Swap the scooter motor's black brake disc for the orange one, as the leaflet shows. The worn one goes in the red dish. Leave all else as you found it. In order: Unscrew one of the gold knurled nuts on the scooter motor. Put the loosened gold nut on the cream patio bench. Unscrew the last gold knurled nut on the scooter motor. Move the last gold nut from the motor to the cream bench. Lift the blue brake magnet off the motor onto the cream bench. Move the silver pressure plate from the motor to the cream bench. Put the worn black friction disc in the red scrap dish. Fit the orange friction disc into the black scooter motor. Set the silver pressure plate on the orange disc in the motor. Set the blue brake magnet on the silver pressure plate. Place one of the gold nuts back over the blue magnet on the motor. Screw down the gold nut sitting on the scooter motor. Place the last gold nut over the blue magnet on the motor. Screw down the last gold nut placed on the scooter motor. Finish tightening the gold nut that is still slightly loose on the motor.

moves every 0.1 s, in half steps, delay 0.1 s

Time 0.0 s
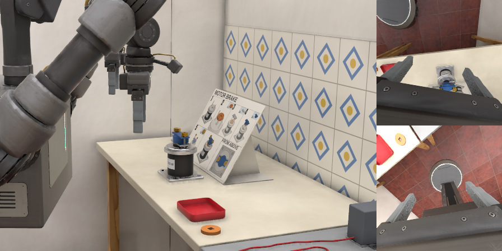C511 R473570595500600500501500400110e475496531 L441573743500600500499500600110e459490680

hold
B500500495
B500500481
R500500498 L502498498 B500500463
L504498496 B500500449
L506498494 B500500440
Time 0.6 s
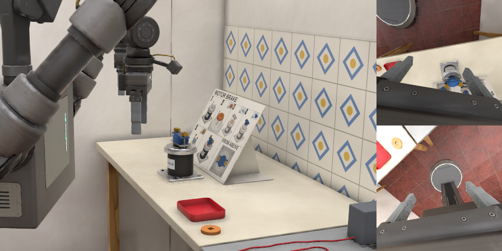C511 R474570588500600500491500400110e470496524 L457573738500600500508500600110e468490673

R502500496 B500500436
B500500439
B500500450
B500500463
L496500504 B500500481
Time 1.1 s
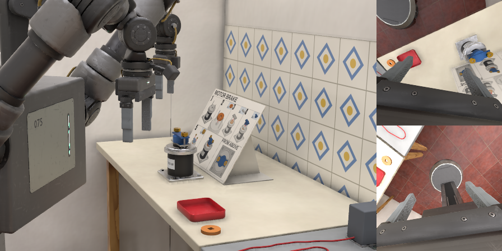C511 R473570571500600500471500404110e457496509 L487572721500600500529500596110e485490656

hold
L496500504
hold
hold
R500500498
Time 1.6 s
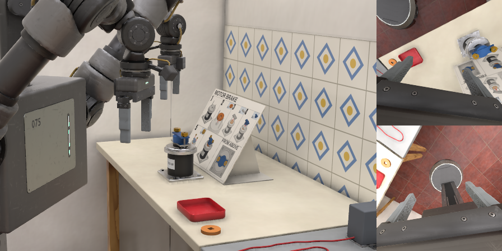C511 R473570571500600500470500404110e456496509 L488573721500600500529500596110e485490656

hold
hold
hold
L505508520500542500460
L511516535500586500460
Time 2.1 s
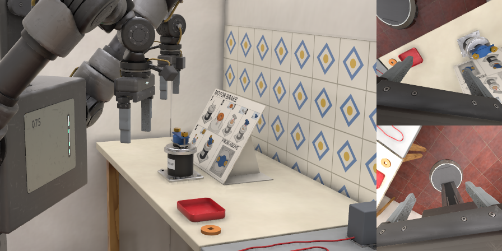C511 R473570570500600500471500404110e456496509 L488573722500600500541500591110e486491658

L513520541500602500460
L513520541500606500460
L511518539500606500460
L509516535500604500461
L508514531500604498500e501516536
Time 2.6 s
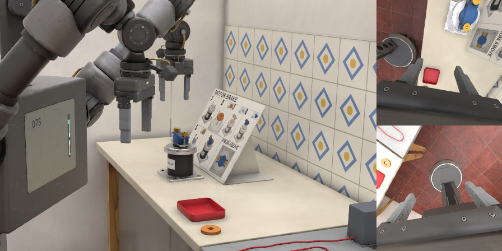C511 R473570571500600500471500404110e456496509 L491578733499600500599501516054e491499670

L510514531500604498500e496514534
L508516533500606500500e496514532
L508516533500606500500e498516532
L510516531500604498500e496514530
L510516531500606498500e498518530
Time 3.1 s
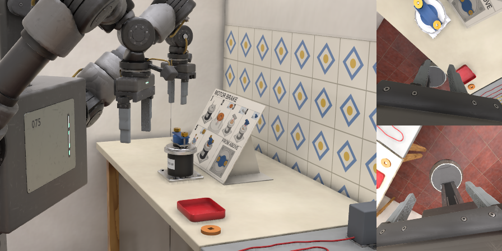C511 R473570571500600500470500404110e456496509 L494582742500600500568500426038e490503679

L508516531500606500500e496516530
L508516531502604500500e496518530
L508518531500606498500e492516529
L508520531500606500500e496522532
L510522531500604500500e496522532
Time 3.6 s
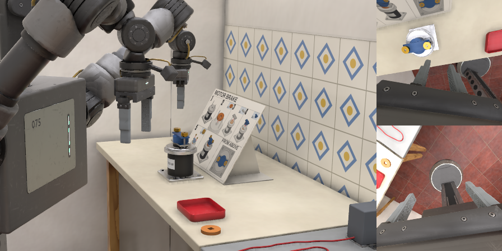C511 R473570570500600500470500404110e456496509 L497587751499600500475500403038e489508688

L510524529500604498500e498526532
L508526529500606498500e496526530
L508530529500606500500e496528530
L508536524500604500500e504532526
L505538518500596500500e507528518
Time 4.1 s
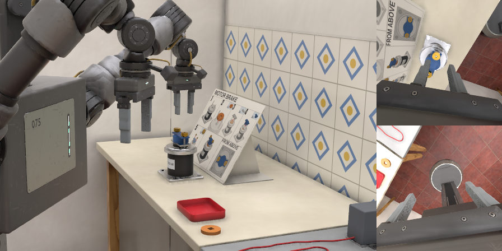C511 R473570571500600500470500404110e456496509 L499595759499600500405499468038e488516696

L503526510502558498500e503514510
L500508502502520498500
L498498498500502500500
hold
L500500500500500500500
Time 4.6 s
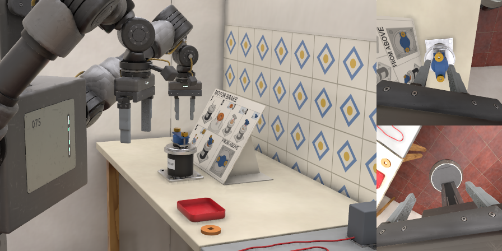C511 R473570570500600500470500404110e456496509 L499599760500600500400500493038e488518698

L502502500500506500500
L502520500500538500500
L500536498500574500500e520526501
L500544498500592500500e522532500
L502544498500592500500e524540502
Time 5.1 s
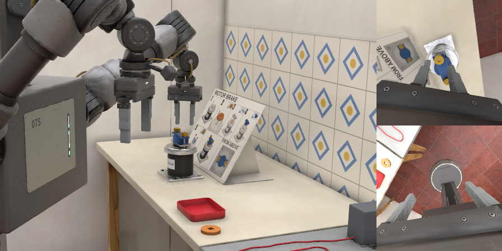C511 R473570570500600500470500404110e456496509 L500605760500600500408500539038e492523698

L500542500500574500500
L500534500500550500500
L498520500500526500500
L498506498
hold
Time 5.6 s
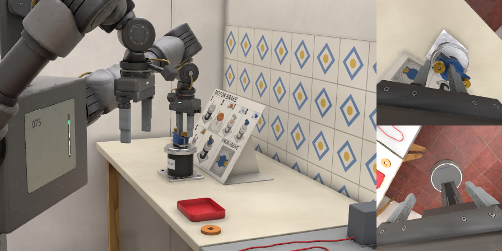C511 R473570571500600500470500404110e456496509 L500613760500600500431500572038e496530699

hold
L500500500500500500500
hold
L500500500500500500473
hold
hold
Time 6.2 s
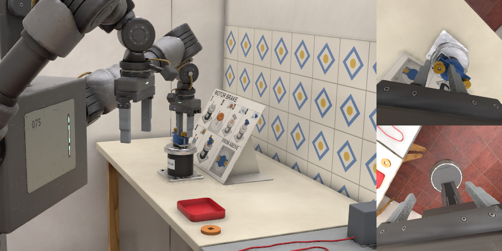C511 R473570571500600500470500404110e456496509 L500613760500600500431500572038e496530699

hold
hold
hold
L500500500500474500500
L500500500500428500500
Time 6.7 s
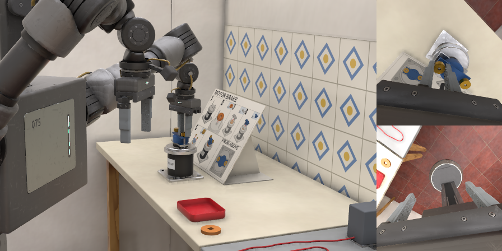C511 R473570570500600500470500404110e456496509 L500613760500600500426500567022e496530699

L500500500500398500500
L500500500500388500500e482468499
L500500500500386500500
L500500500500384500500
L500500500500386500500
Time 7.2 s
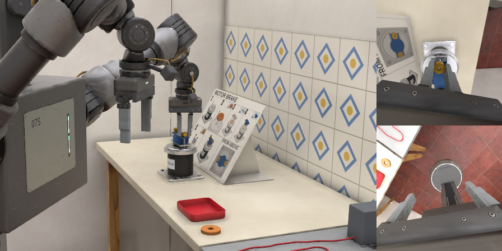C511 R473570570500600500470500404110e456496509 L500613760500600500404500472022e491523699

L500500500500384500500e476470498
L500500500500386500500
L500500500500386500500
L500500500500386500500
L500500500500386500500
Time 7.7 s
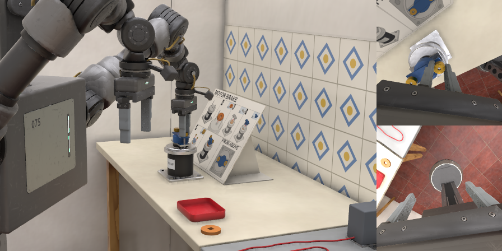C511 R473570570500600500470500404110e456496509 L500613760500600500480500402022e484516700

L500500500500386500500e468478506
L500500500500384500500
L500500500500386500500
L500500500500386500500
L502500500500386500500
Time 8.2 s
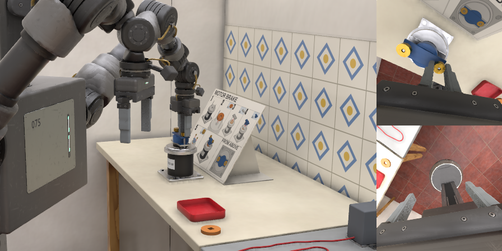C511 R473570570500600500470500404110e456496509 L500613760500600500577500436022e476512703

L500500500500386500500e492496503
L500500500500386500500e504500498
L500500500500386500500e502500500
L500500500500384500500e502502500
L500500500500386500500e504502500
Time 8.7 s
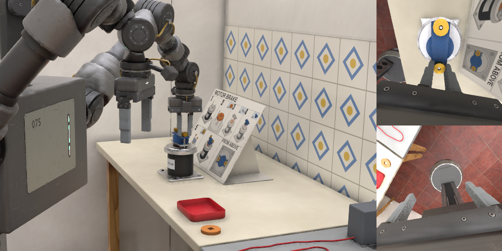C511 R473570570500600500471500404110e456496509 L500613760500600500593500538022e475511703

L500500500500386500500e500500500
L500500500500386500500e498500502
L500500500500384500500e498500502
L500500500500386500500e496500502
L500500500500412500510
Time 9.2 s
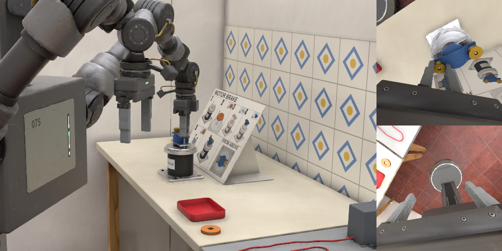C511 R473570570500600500471500404110e456496509 L500613760500600500510500599022e475511703

L500500500500458500509
hold
hold
L500498498500526500500
L500498498500570500500
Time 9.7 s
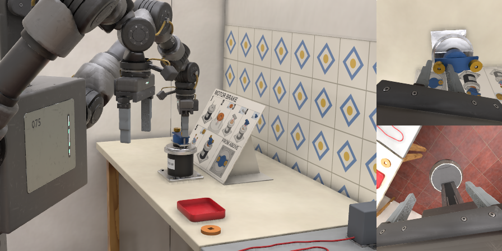C511 R473570571500600500470500404110e456496509 L500613760500600500499500600031e475511703

L500500500500602500500
L500500500500612500500
L500500500500612500500
L500498500500612500500
L500498500500612500500
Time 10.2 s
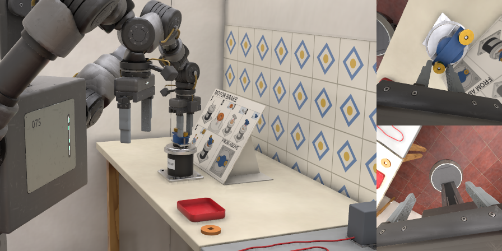C511 R473570571500600500470500404110e456496509 L500612760500600500590500544031e482514700

L500500500500612500500
L498500500500612500500
L498500500500612500500
L498500500500612500500
L500500500498612500500
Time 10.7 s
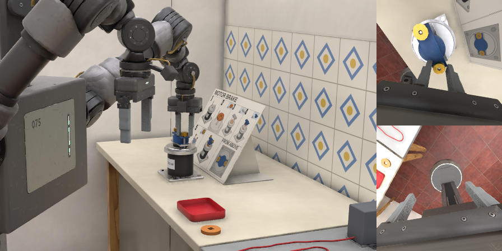C511 R473570571500600500470500404110e456496509 L500613760500600501588501453031e490520699

L500500498498612500500
L500500500500612500500
L500500500500612500500
L500498498500612500500e512520503
L498498498500612500500e504508504
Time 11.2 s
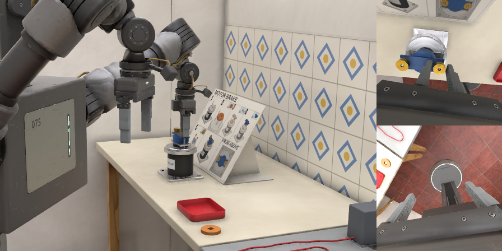C511 R473570571500600500470500404110e456496509 L500613760499600500503500400031e495528698

L500500500500612498500e500502502
L498500500500610500500e500502502
L498500500500610500500e498500502
L500500500500612500500e498500502
L500500500500614500500e498498500
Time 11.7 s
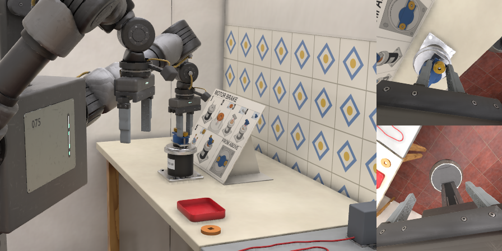C511 R473570571500600500471500404110e456496509 L500613760500600500414500449031e495528699

L500498500500612500500e498498500
L500498498500612500500e502502500
L500500498500612502500e502502500
L500500500500612502500
L500498500500586500480e504508502
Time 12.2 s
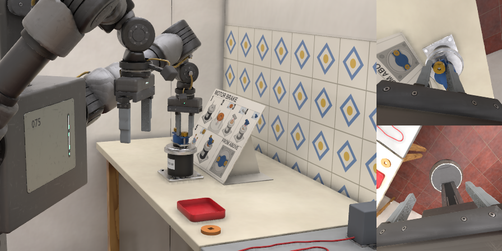C511 R473570570500600500471500404110e456496509 L500613760500600500413500550031e495529699

L500500500500540500500
L500500498500510500500
hold
hold
L498500498500500500500
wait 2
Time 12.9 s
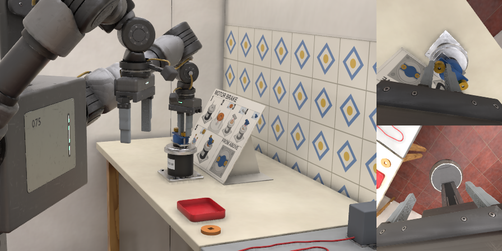C511 R473570571500600500470500404110e456496509 L500613760500600500424500565022e496529699

L498500498500452500500
L498500498500406500500
L500500498500388500500e480470501
L500500498500386500500
L500500498500386500500
